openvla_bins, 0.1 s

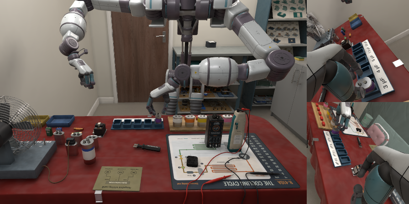R -375 -79 1224, 0 92 38, 70 27 -66, 10, tips 24 37 133, 26 80 136, 8 54 93. L 28 49 1168, 0 91 41, 99 -4 10, 30, tips 22 -32 153, 34 -83 155, 9 -83 154. Base. Camera 600, -1 -92 -39

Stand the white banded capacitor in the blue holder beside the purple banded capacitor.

128 128 128 128 128 128 21 128 128 128 128 128 128 128 128 128 134 126 127 128 109 120 75 128 128 128 128 128 128 128 128 128 128 128 128
